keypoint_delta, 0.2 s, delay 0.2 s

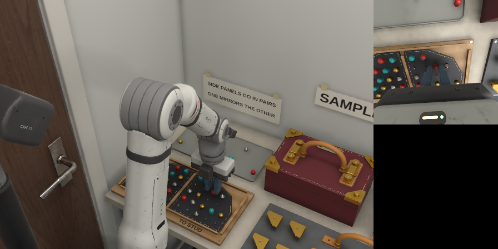R 26 1006 891, 0 100 0, 84 0 -54, 17. Camera 1849, -3 65 76, 100 5 0

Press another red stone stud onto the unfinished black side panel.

R500514500515499491486499510
